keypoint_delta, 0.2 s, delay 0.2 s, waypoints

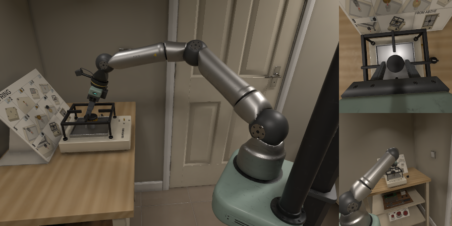R -333 433 864, -38 92 -5, -12 0 99, 55. Base. Camera 582, 2 45 89, 100 -4 0

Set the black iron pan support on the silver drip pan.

R501513500500498491496498509
